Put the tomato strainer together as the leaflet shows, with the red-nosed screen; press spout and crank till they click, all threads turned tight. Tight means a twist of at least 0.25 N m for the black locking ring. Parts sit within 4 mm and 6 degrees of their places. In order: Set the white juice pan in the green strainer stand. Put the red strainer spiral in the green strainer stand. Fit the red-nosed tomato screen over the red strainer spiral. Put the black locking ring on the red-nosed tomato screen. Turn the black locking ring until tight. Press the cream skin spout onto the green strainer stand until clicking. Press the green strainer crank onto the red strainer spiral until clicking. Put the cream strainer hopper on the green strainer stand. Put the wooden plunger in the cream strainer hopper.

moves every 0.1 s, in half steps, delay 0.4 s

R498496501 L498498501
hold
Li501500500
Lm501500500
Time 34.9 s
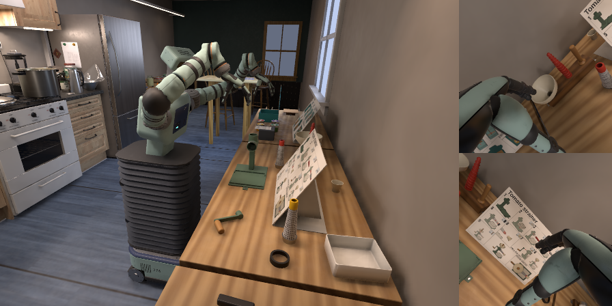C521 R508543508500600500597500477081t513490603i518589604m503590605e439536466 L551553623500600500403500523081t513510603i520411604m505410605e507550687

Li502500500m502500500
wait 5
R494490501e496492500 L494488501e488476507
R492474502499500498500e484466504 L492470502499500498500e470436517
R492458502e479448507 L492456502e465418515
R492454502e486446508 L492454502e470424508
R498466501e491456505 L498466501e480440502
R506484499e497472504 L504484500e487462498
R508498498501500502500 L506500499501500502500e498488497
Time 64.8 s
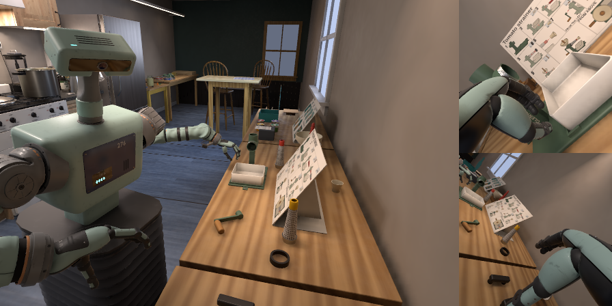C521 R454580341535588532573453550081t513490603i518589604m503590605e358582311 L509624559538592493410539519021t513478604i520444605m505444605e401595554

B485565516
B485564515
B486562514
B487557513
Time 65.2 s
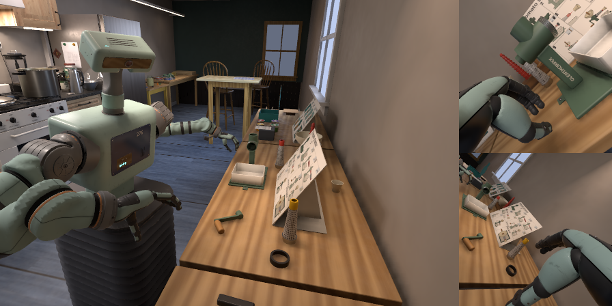C521 R463580370533588534571453553081t513490603i518589604m503590605e368582336 L509624591538592494409539515021t513478604i520444605m505444605e401595581

L498496497 B488552513
B489546511
B491538509
B493530507
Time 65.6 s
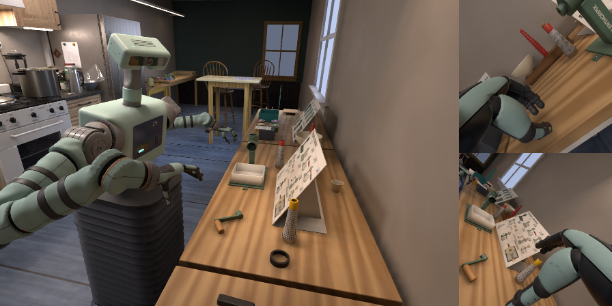C521 R472580403532588535568453556081t513490603i518589604m503590605e379582364 L507625626539592496408539511021t513478604i520444605m505444605e400595610

B495522505
B497512503
hold
hold
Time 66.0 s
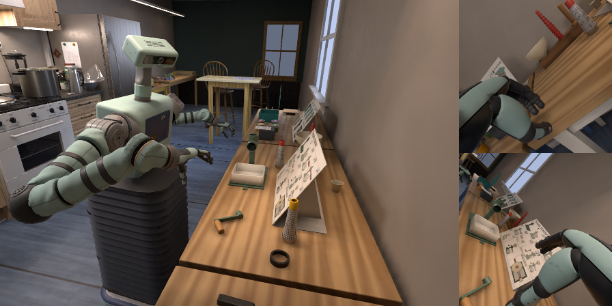C521 R477580428530588536566453559081t513490603i518589604m503590605e385582385 L505625651539592497408539507021t513478604i520444605m505444605e398595632

hold
hold
hold
hold
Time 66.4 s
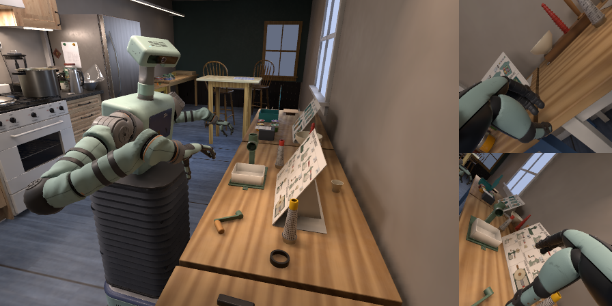C521 R478580435530588536566453560081t513490603i518589604m503590605e387582391 L504625658539592497408539506021t513478604i520444605m505444605e397595638

hold
hold
L498478497t500501500i500498500m500498500
L499456494502500499500t500507500i500492500m500492500
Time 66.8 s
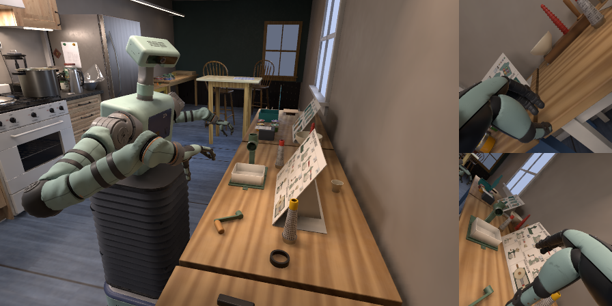C521 R478580434530588536566453559081t513490603i518589604m503590605e387582391 L504624657539592498408539506021t513478604i520444605m505444605e397596638

L512434477509504492500t500513500i500487500m500487500
L531420457519508485500i500488500m500488500
L552428441526510481500i500493500
L565446429529512479500e545530507
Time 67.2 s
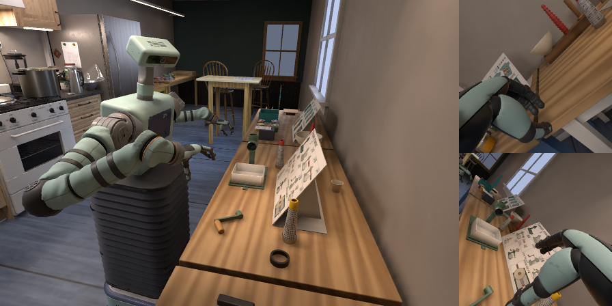C521 R478580434530588536566453559081t513490603i518589604m503590605e387582391 L504624657539592498408539506021t513478604i520444605m505444605e397594638

L573460422530514476500e562552500
L576470423529516474500e570558495
L576476423529518474500e577556491
L578480422530518476500e583550488
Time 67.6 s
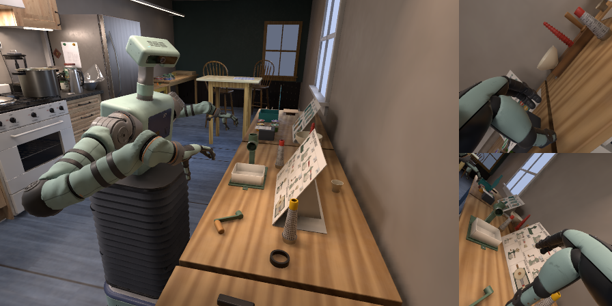C521 R478580434530588536566453559081t513490603i518589604m503590605e387582391 L511608649547588508413546517047t512490604i520431605m505431606e399591641

L578484422531520478500e587540488
L578488422532522480500e585528489
L579492424532524480500e585514491
L579494424533526481500e587502495
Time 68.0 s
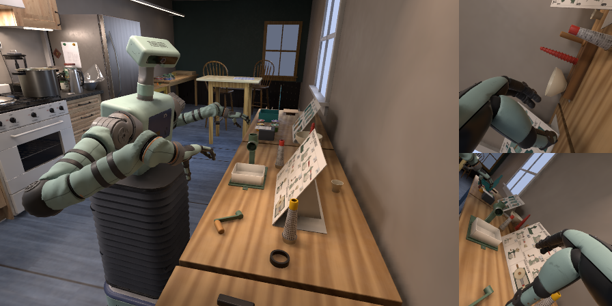C521 R479580434530588536566453559081t513490603i518589604m503590605e387582391 L529601632564574520425554538048t513491604i520430605m505430605e415603640

L580498425534526483500
L582500426535526485500
L583502428539526487500
L585504431540526489500
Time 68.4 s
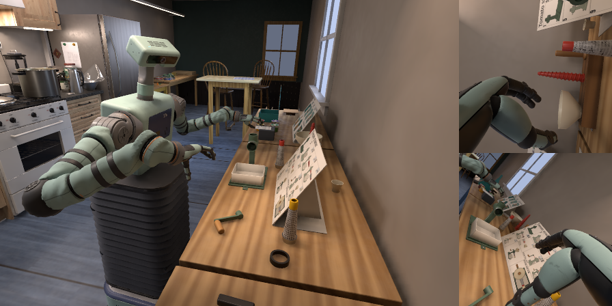C521 R479580434530588536566453559081t513490603i518589604m503590605e387582391 L547597614579557525442553562048t513491604i520430605m505430605e434609638

L587506435540528489500
L591508442541526491500
L592512455537522493500
L587514471533518493500
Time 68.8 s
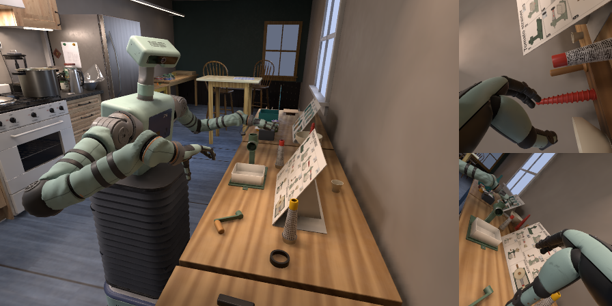C521 R479580434530588536566453559081t513490603i518589604m503590605e387582391 L567597597589540522462537585048t513491604i520430605m505430605e455604637

L567510492523512496500
L542504506512506498500
L519500510506502499500
hold
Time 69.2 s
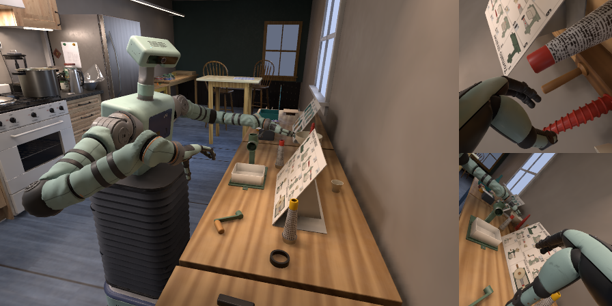C521 R479580434530588536566453559081t513490603i518589604m503590605e387582391 L588599583595527514482512598048t513491604i520430605m505430605e478587634

hold
hold
L506500499498506501500e522454485
L513502507498514501500e534430474
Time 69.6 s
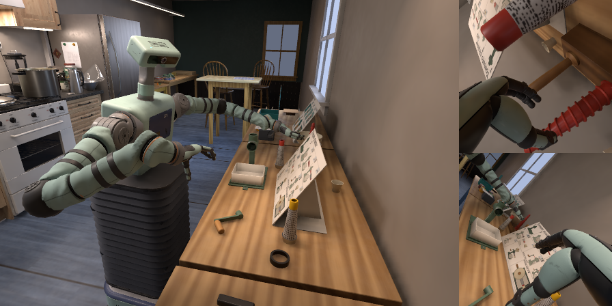C521 R479580434530588536566453559081t513490603i518589604m503590605e387582391 L599601582597521511488500599048t513491604i520430605m505430605e490572630

L522502515501514502500
L535510510501514502500
L544512505501510502500
L547510501501504502500
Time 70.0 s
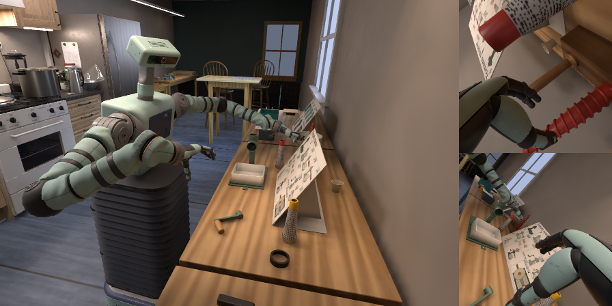C521 R478580434530588536566453559081t513490603i518589604m503590605e387582391 L600601582597522509491500600048t513491604i520430605m505430605e492568628

L538506499
L524504498
L512502500
hold
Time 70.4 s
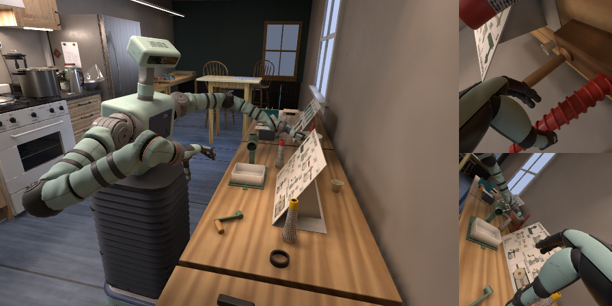C521 R478580434530588536566453559081t513490603i518589604m503590605e387582391 L608603584597523499501500600048t513491604i520430605m505430605e500562619

hold
hold
hold
hold
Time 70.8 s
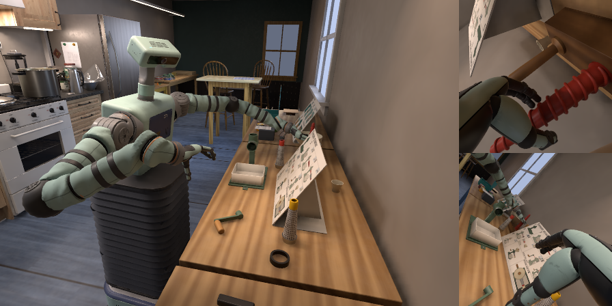C521 R479580434530588536566453559081t513490603i518589604m503590605e387582391 L615605583597523499501500600048t513491604i520430605m505430605e505566610

Lt500495500i500503500m500504500
Lt500490500i500509500m500509500
Lt500487500i500512500m500512500
Lt500489500i500512500m500512500
Lt500490500i500512500m500512500
Lt501494498i499505498m500503498
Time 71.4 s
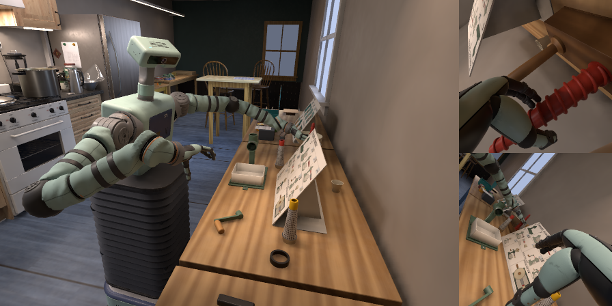C521 R479580434530588536566453559081t513490603i518589604m503590605e387582391 L615605583597523499501500600045t513489604i520432605m505432606e505566609

Lt503476492i498511496m500508495
Lt505461481i497518492m499514491
L496494500t505460479i497520492m499516492
L496488500t506460479i497523492m499519492
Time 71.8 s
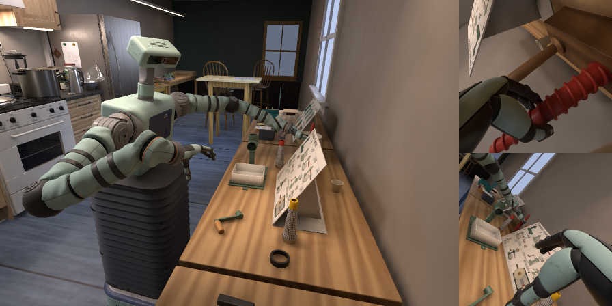C521 R478580434530588536566453559081t513490603i518589604m503590605e387582391 L615605583597523499501500600026t512481605i521442606m505444606e505566610

L496480500i497523491
L495472498
L496464500501502497500m498520491
L496450500
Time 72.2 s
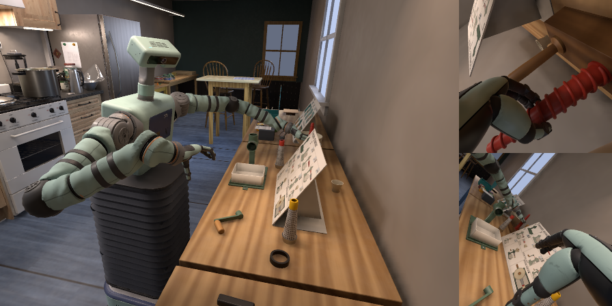C521 R479580434530588536566453559081t513490603i518589604m503590605e387582391 L615605584597523499501500600022t512478604i520442605m505444604e505566610

L497440499
L497438499
L496438500
L497446502
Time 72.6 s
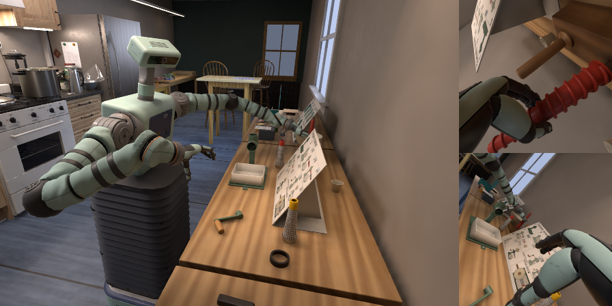C521 R479580434530588536566453559081t513490603i518589604m503590605e387582391 L615599583597522499501500600022t513478604i520443605m508444604e504562612

L497460499
L497478499
hold
hold
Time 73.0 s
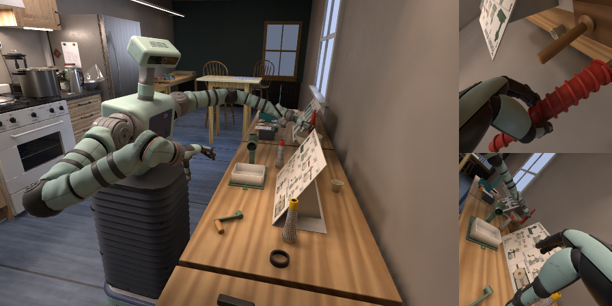C521 R479580434530588536566453559081t513490603i518589604m503590605e387582391 L614586583597522499501500600022t514478604i520444605m509444604e503554614

L496476500
L491452496
L477428479e484448509
L458414462501502502500t505460478i497521492
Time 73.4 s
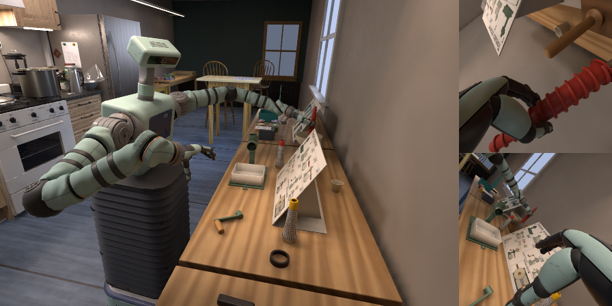C521 R479580434530588536566453559081t513490603i518589604m503590605e387582391 L615582583597522499502500600022t514478604i520444605m509444604e502551614

L438426443507514501500
L423452429514526501500
L419476422519532505500
L418492420521536509500
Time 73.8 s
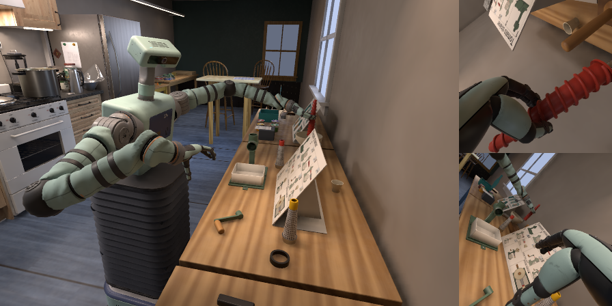C521 R479580434530588536566453559081t513490603i518589604m503590605e386582391 L611571580597522498502500600022t514478604i521444605m509444604e500545616

L418504420525536511500
L418514420527534512500t507460477m494521490
L417520418531532515500e501462469
L417524418535530517500e506466462
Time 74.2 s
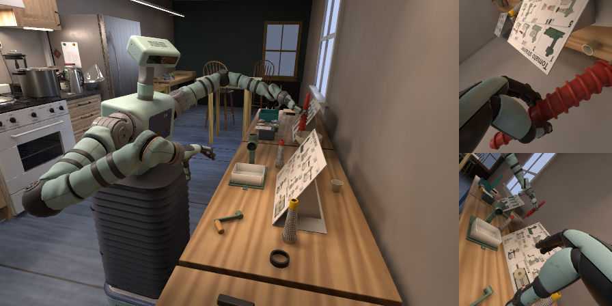C521 R478580434530588536566453559081t513490603i518589604m503590605e386582391 L597562566596524485517490598022t513478604i522444605m510444604e493532620

L420528419540528519500e512466452
L424530421544524517500e515466441
L425532425546522513500e515464429
L426536429548520512500e518468421
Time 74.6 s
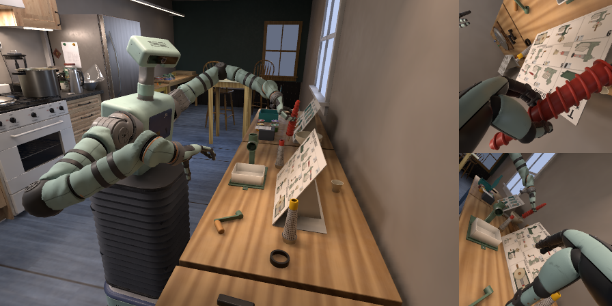C521 R478580434530588536566453559081t513490603i518589604m503590605e387582391 L576567545586540467545472585021t514478604i523444605m510444604e491522616

L429534432547518510500e518474414
L432534437547516506500e517480408
L434538441549516505500e510480396
L435538442548516503500e500480383
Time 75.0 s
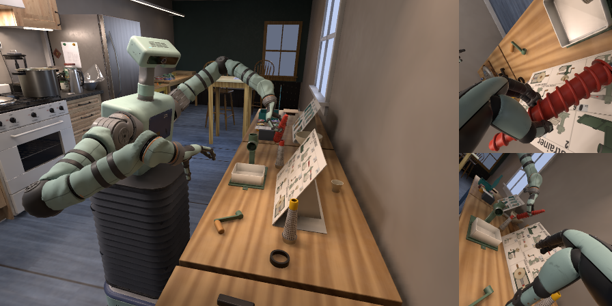C521 R479580434530588536566453559081t513490603i518589604m503590605e387582391 L560575528575559470563453562022t515478604i522444605m510444604e493514604

L435540445548518500500
L435544450548518500500
L434548452547518499500
L432554460543518499500
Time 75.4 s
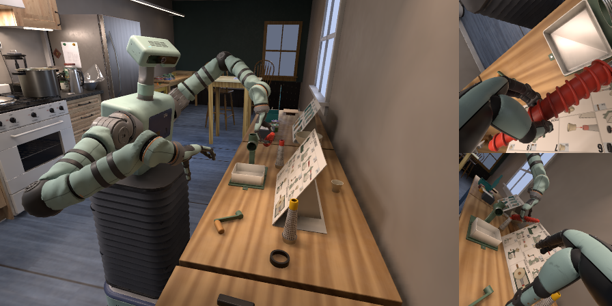C521 R479580434530588536566453559081t513490603i518589604m503590605e386582391 L545585514569571485571438532022t515478604i522444605m510444604e495508584

L432560490530512499500
L443560521515506498500
L468538541506504499500
L493512545t507460477
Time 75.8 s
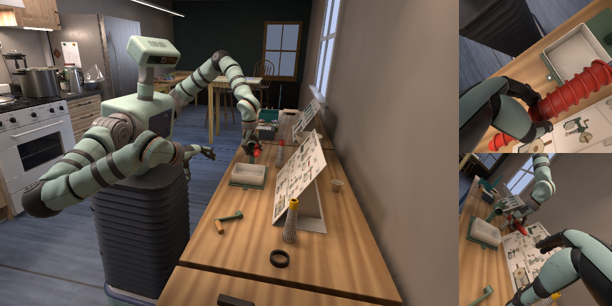C521 R478580433530588536566453559081t513490603i518589604m503590605e387582391 L530596503569573503573431497022t515478604i522443605m510444604e492507556

L501500530
hold
hold
hold
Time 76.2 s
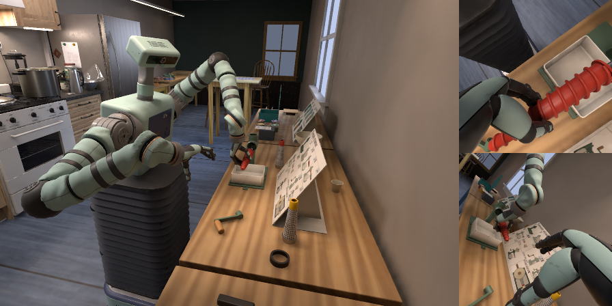C521 R478580434530588536565453559081t513490603i518589604m503590605e387582391 L521607507570571507571431486022t515478604i522443605m510444604e489509546

hold
hold
L498496505t501459477m495519491
L499496507
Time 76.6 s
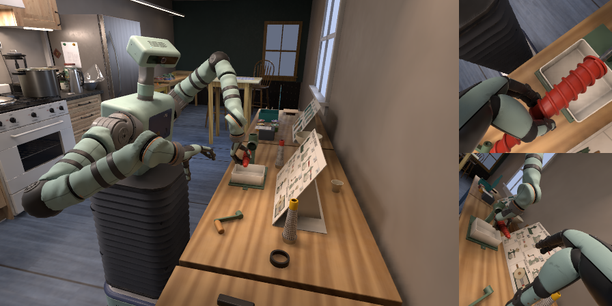C521 R478580433530588537566453559081t513490603i518589604m503590605e387582391 L521607509570571507572432486021t519478604i522443605m509446604e489508548

hold
hold
L500498504504502500500t500459477i496521492m495518491
L499498507506506499500
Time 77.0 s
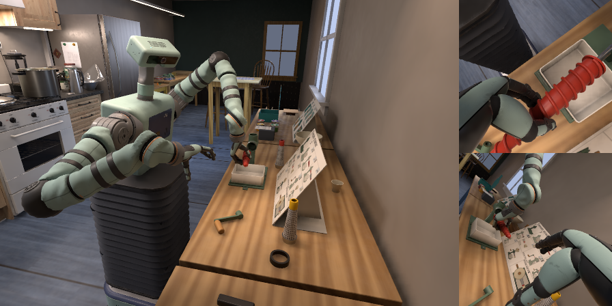C521 R478580434530588536566453559081t513490603i518589604m503590605e387582391 L521607510570571507572432486021t520478604i522443605m509446604e490508548

L500498509510510497500m498516492
L500498512512512498500m504511496e507510496
L502498520511510499500e511508508
L505498529508506498500t501461478i494521492m502514494e512504516
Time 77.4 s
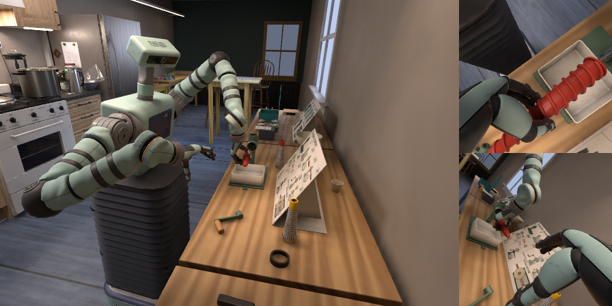C521 R478580433530588536566453559081t513490603i518589604m503590605e387582391 L522607510570571508571432484021t517478604i522443605m503447604e490508548

L505498538m501518491e517504530
L507496544e520504539
L507496537e516504537
L502496524t504463479i496523491m499520490e511504524
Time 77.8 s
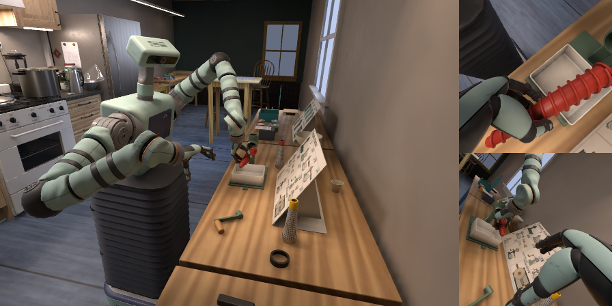C521 R478580433530588536566453559081t513490603i518589604m503590605e387582391 L522607512571570508569432474021t516477604i524442605m504445606e490509548

L500496512e508506509
hold
Li494521492m498521489
hold
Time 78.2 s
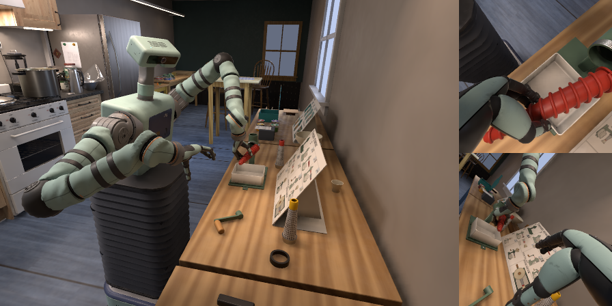C521 R478580434530588536565453559081t513490603i518589604m503590605e387582391 L524607521572569508568432472021t513476603i521442605m506443606e494509556

hold
L500498504498498501500t507463480i493519493m495523488
L500498504496492500500
L499496503496488500500t510463479i493520492
